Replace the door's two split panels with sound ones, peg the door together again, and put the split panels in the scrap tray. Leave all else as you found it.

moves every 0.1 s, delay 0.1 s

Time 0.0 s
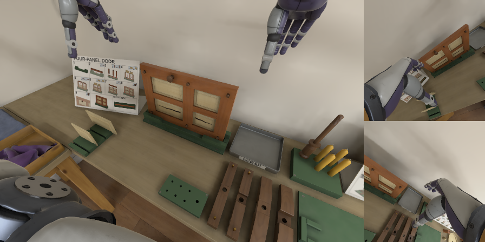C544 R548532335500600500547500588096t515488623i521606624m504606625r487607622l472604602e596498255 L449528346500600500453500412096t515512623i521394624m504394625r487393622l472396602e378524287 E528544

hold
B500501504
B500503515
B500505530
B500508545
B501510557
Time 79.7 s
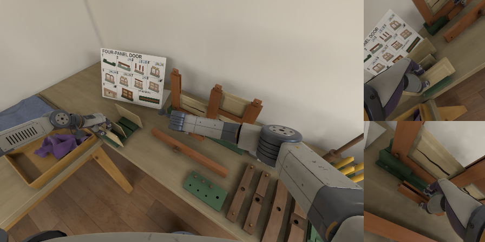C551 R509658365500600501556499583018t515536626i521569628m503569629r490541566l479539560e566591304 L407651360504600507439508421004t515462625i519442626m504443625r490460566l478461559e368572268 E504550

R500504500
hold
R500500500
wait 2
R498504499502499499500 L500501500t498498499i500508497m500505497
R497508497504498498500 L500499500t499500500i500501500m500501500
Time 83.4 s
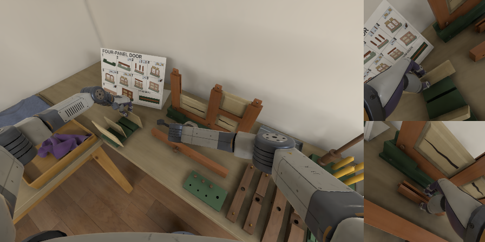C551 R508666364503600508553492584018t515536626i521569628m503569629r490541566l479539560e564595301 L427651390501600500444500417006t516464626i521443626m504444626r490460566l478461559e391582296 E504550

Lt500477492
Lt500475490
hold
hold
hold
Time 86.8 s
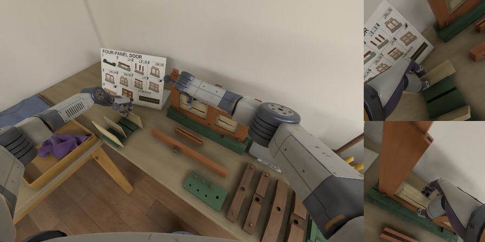C551 R515635392500600500555500584038t515520625i524574626m506573626r490541566l479539560e559576311 L427651391500600500444500417005t516463625i522443627m505444626r490460566l478461559e391582296 E504550

Rt501515500i497493501m498492501
Rt501517500i498493501m497493501
R500501501t502517500i499493501m498492501
Rt501510499i500492500m500490499
Ri499491499m501490498
Rt500507498i499489498m501489497
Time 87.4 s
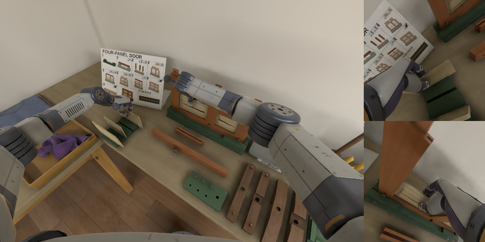C551 R515635392500600500555500584012t517538625i522565627m504563627r490541566l479539560e558576311 L427651391500600500444500417005t516463625i522443627m505444626r490460566l478461559e391582296 E504550

Rt500510497i499490498m500489496
Rt500514495i499488496m500490496
R500500500t500516494i499486494
Rt500518493
Rt500521492i499487495
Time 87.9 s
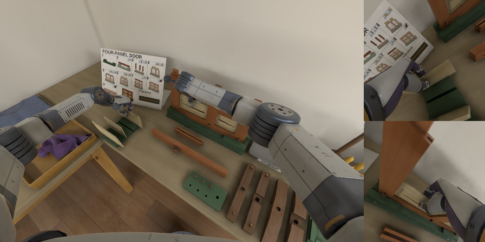C551 R515635392500600500555500584005t516537625i521557626m504557626r490541566l479539560e559576311 L427651391501600500444500417005t516463625i522443627m505444626r490460566l478461559e391582296 E504550

Rt500524491
hold
R500494500
R500484501
R500471501
R500459500e508480506
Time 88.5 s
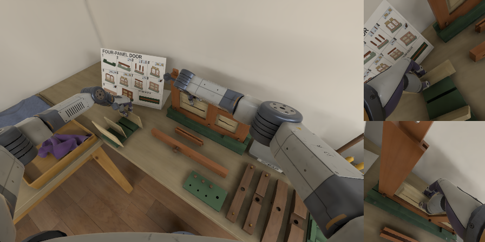C551 R515631392500600500555500584005t516538625i522558626m504558626r490541566l479539560e559575311 L427651390501600500444500417005t516463625i522443627m505444626r490460566l478461559e391582296 E504550

R499452500e507476506 L500496500
R500449500e506473506 L500487500
R500449500 L503472501
R500447500 L508459500
R499447499 L516451500e493478504
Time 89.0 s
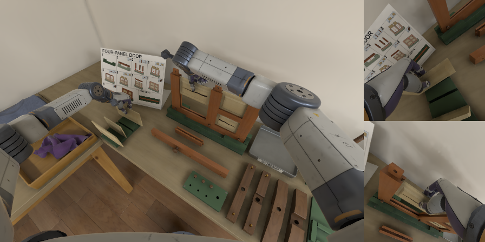C551 R515606392500600500555500584005t516538625i521558626m504558626r490541566l479539560e563563313 L428644390500600500444500417005t516463625i522443627m505444626r490460566l478461559e390580295 E504550

R499447499 L525451500e497477508
R500448500 L531453501499500501500
R501449500 L535456501
R503454499 L538456502
R506461498501500499500 L539457501
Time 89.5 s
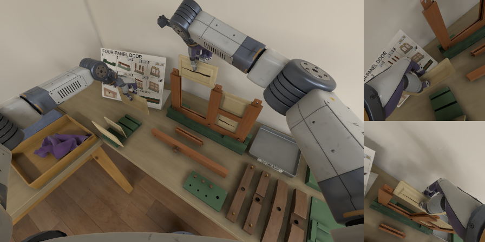C551 R515580392500600500555500584005t516538625i522558626m504558626r490541566l479539560e561550315 L442620391500600499444499417005t516463625i522443627m505444626r490460566l478461559e389570299 E504550

R516472495503500499500e515486499 L539459501499500500500
R530481491504500498500e532493497 L540459501
R544492488504500497500e545501494 L542461501
R551498485504500497500e553504489 L544460501
R555505483505501497500 L543462500
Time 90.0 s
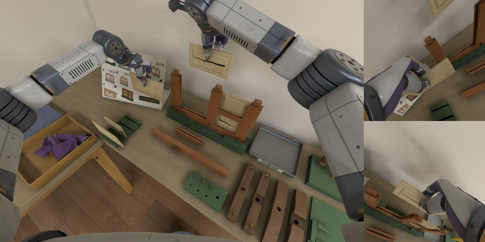C551 R528569388504600506555493583005t516538625i522558626m504558626r490541566l479539560e573545313 L462600391500600498444498417005t516463625i522443627m505444626r490460566l478461559e397563307 E504550

R554509482505501497500 L542462500
R551514482505500496500 L542463500499501500500
R549519482505500496500 L543463501
R549523482505500496500 L544463501e534475515
R548526481505500496500 L545465500
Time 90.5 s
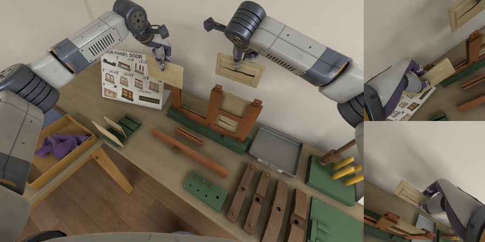C551 R555576379510598515554482582005t516538625i521558626m504558626r490541566l479539560e599552304 L484581392500600497444498417005t516463625i522443627m505444626r490460566l478461559e412554316 E504550

R546528480504500496500e541513467 L547467500500500501500
R543530480504500497500e537512466 L548472500
R542531481505501497500e534513464 L547480499
R542533481505501497500e532512462 L544493499500499500500
R541535480505500496500 L535505499
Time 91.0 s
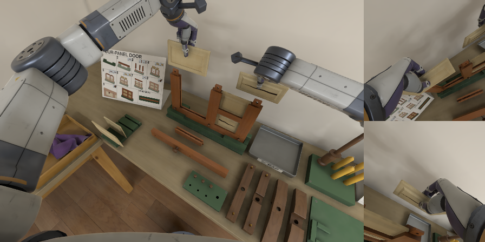C551 R578591370516596524553471580005t516538625i521558626m504558626r490541566l479539560e619559287 L508567392499600497444497417005t516463625i522443627m505444626r490460566l478461559e432543322 E504550

R540536480505500496500 L521514499
R539536480505500496500 L508514500
R537536481505500496500 L501511500
R537538481505500497500 L499506500
R537539481506500497500
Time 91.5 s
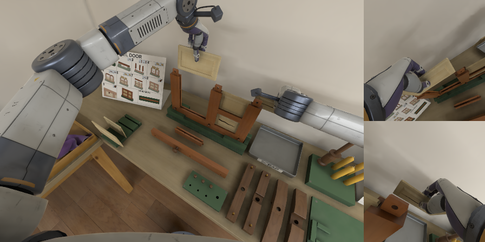C551 R598609361523592532551461577005t516538625i521558626m504558626r490541566l479539560e632564267 L516572391499600497444497417005t516463625i522443627m505444626r490460566l478461559e441544323 E504550

R537541482506501496500e510503473
R535543483505501496500
R531544485505500497500
R526545486505500497500
R519542489505500497500
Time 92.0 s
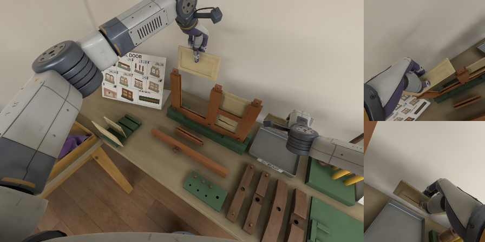C551 R616631353528587540549451572005t516538625i521558626m504558626r490541566l479539560e636567254 L516573391499600497444497417005t516463625i522443627m505444626r490460566l478461559e440545323 E504550

R511535494
R504524498502500499500
R501514500
R500507500
hold
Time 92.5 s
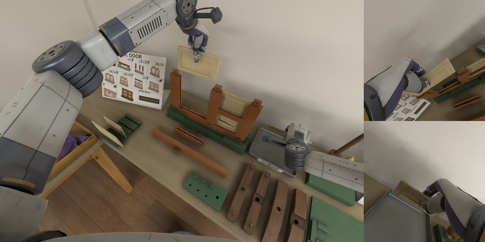C551 R620644350530585544547447570005t516538625i521558626m504558626r490541566l479539560e635573253 L516573391499600497444497417005t516463625i522443627m505444626r490460566l478461559e440545323 E504550

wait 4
L500499499
hold
hold
hold
R501510501501500499500 L499501500501502499500
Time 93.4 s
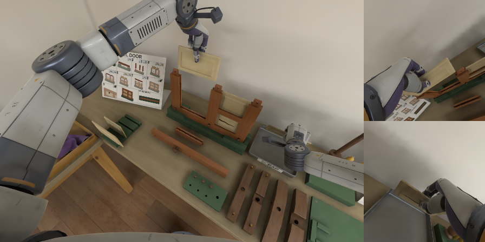C551 R620645350530585544547447570005t516538625i521558626m504558626r490541566l479539560e635573253 L516573391499600497444497417005t516463625i522443627m505444626r490460566l478461559e440545323 E504550

R503519503501501498500e494509509 L498503500502504497500
R503524503e493510511 L497507500503505496500
R503519504 L498510500503504497500
R502514503500500499500 L498515500502502498500
R502508502 L500517499
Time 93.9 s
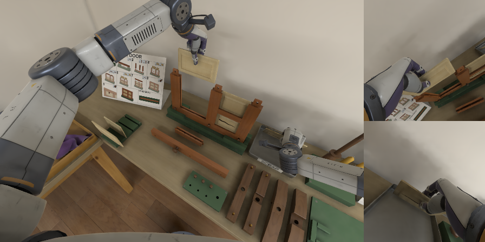C551 R622653352532584544547445569005t516538625i521558626m504558626r490541566l479539560e633577257 L515576391503600501439502420005t516463625i522443627m505444626r490460566l478461559e436548322 E504550

L500516500
L500513500
L500510500
L500510499
L500508499
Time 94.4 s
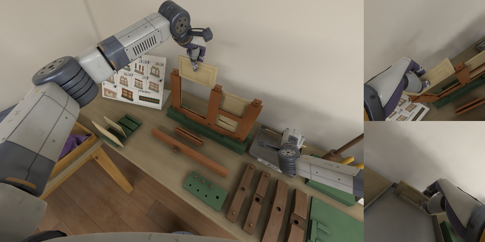C551 R622655352532584544547445569005t516538625i521558626m504558626r490541566l479539560e632579258 L515583391503600501439503421005t516463625i522443627m505444626r490460566l478461559e435553322 E504550

L500505500
L500502500
hold
hold
hold
L500510500
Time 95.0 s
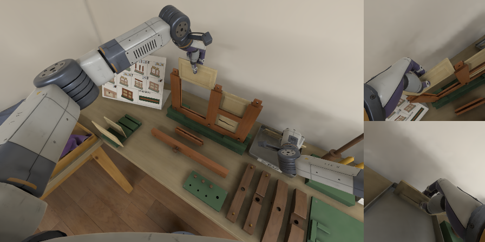C551 R622655352532584544547445569005t516538625i521558626m504558626r490541566l479539560e632579258 L515585391503600501439503421005t516463625i522443627m505444626r490460566l478461559e434554322 E504550

L500522500
L500535500e498514499
L500540500
L499543500
L500543499
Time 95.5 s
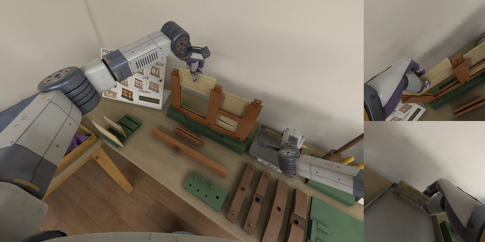C551 R622655352532584544547445569005t516538625i521558626m504558626r490541566l479539560e632579258 L515597392503600501439503421005t516463625i522443627m505444626r490460566l478461559e434560322 E504550

L500543499
L500544499
L500543500
L500542499e504517496
L500535499
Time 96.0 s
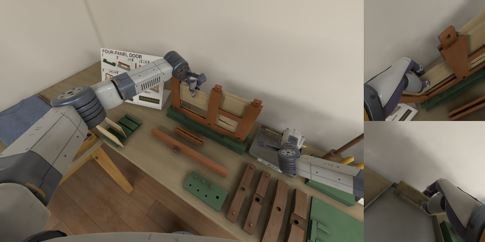C551 R622655352532584544547445569005t516538625i521558626m504558626r490541566l479539560e632579258 L515620391503600501439503421005t516463625i522443627m505444626r490460566l478461559e434571320 E504550

L499527500
L500520500
L500513500
L500509499
L500506499
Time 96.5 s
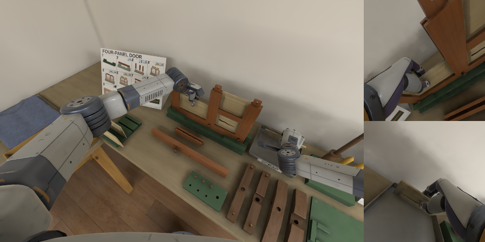C551 R622655352532584544547445569005t516538625i521558626m504558626r490541566l479539560e632579258 L515633391503600501439503421005t516463625i522443627m505444626r490460566l478461559e436577318 E504550

hold
L500501500
hold
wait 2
Rt498502499i499493498m500496498 L500500500t498498499i499505498m500506497
Rt501500500i500499500m500499500 L500499500t500501500i500501500m500501500
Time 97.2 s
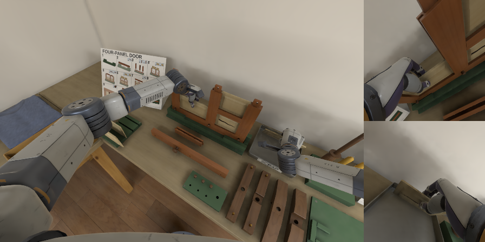C551 R622655352532584544547445569005t516538625i521558626m504558626r490541566l479539560e632579258 L515635391504600501439503421005t516463625i522442627m505444626r490460566l478461559e437578318 E504550

Rt500498500i500502500m500502500 L500496500t500502500i500498500m500498500
R500500500t500498499i500505500m500505500 L500491500t500502500i500495500m500495500
Rt500491499i500512500m500511500 L500481500t500508499i500491499m500489499
Rt500480499i501517500m501517500 L500470499t499511499i500486499m501487499
Rt500480498i502513499m502513499 L504458498i501491499m501492500
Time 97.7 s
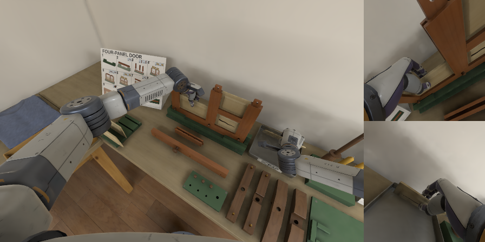C551 R622655352532584544547445569016t515532625i521563626m503563626r490541566l479539560e632579258 L515631391503600501439503421015t516468625i522438627m505438626r490460566l478461559e436576318 E504550

Rm502507499 L509450495500499501500t499504500i501497499m501497500e499474507
Rt499494499 L516447492i501501500e507471509
Rm501500500 L522448488499498501500i501501500e511471507
R499498498501500501500t499501500 L527450485i501501500
R497498495t500503500 L531452482499499501500
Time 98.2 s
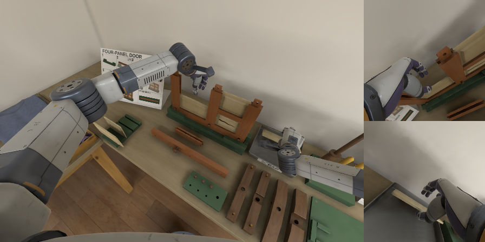C551 R622655352532584544547445569049t515511623i523576625m506576625r490541566l479539560e632579258 L521607388503600501441502419031t515476625i523430626m506430625r490460566l478461559e437564321 E504550

R495504491500501501500t500505501 L536459478499499501500
R493511489t500505501 L541469474499498501500
R492516489t500505501 L545485470500498501500
R492517489 L546499468500498501500e532493498
R492516489 L541510470e528496497
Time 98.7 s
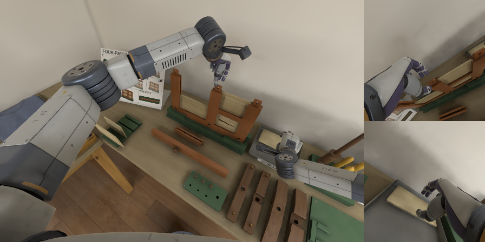C551 R620658348532584545548445569044t515516624i523576625m506575625r490541566l479539560e631580257 L540589377501600500443501418030t515476625i524431625m506430625r490460566l478461559e450555323 E504550

R490513487 L533514475500499501500e523492497
R488505484 L521520484e515493498
R486497481 L510525492e507497499
R489480483 L502527498e502503500
R489466487 L500527499
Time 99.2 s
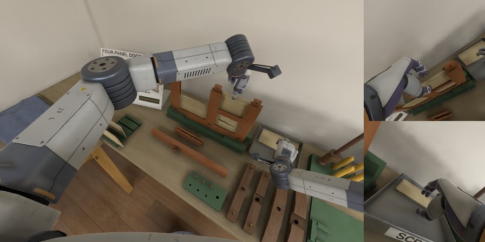C551 R614662341532584545548445569042t515518624i523576625m506575625r490541566l479539560e630583255 L554597366500600500444500417030t515476625i524431625m506430625r490460566l478461559e460552322 E504550

R483459492498500502500 L500521500
R472461494495500503500 L500512500
R460467497494499504500e500493509 L500505500
R452474499493499505500e494501518
R447480501493500505500e488509525
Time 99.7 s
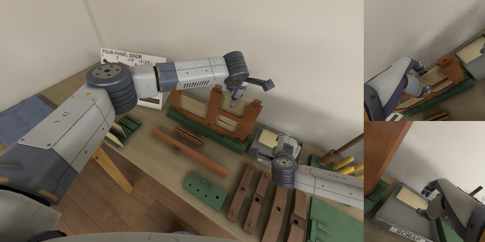C551 R603645336529587540550450571042t515518624i523576625m506575625r490541566l479539560e634576253 L554606366500600500444500417030t515476625i524431625m506430625r490460566l478461559e460556322 E504550

R445484501493500504500e483514530
R445488503494500504500e478517534
R444490505494500505500e473518537
R443493509493500505500e468518539
R444496513493500504500e463518539
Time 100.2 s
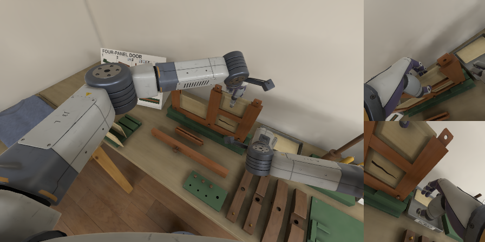C551 R575637337521593530553463576042t515518624i523576625m506575625r490541566l479539560e625583268 L554606366500600500444500417030t515476625i524431625m506430625r490460566l478461559e460555322 E504550

R445500516493500504500e460517538
R446503519493500504500e458515535
R447505522493500505500e456513532
R448507524494500505500e454511529
R450510526494500505500e454509526
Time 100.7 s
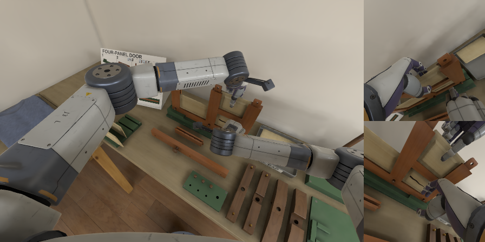C551 R546637344514597518555477580042t515518624i523576625m506575625r490541566l479539560e604591287 L554606366500600500444500417030t515476625i524431625m506430625r490460566l478461559e460555321 E504550

R451512528494500505500e453507523
R452514528494499505500e452506520
R453517527494499505500e452505516
R457521526494500504500e453504512
R461525523495500504500e455504509
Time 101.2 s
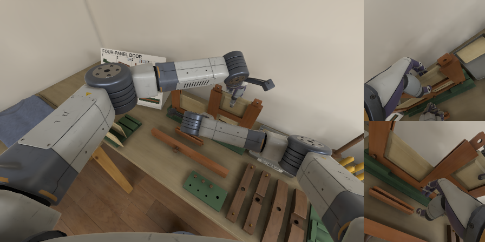C551 R521644358506600507556491582042t515518624i523576625m506575625r490541566l479539560e580594298 L554606366500600500444500417030t515476625i524431625m506430625r490460566l478461559e460555321 E504550

R474526516496500504500
R486525509
R497518504499500501500
R500511501
R501504500
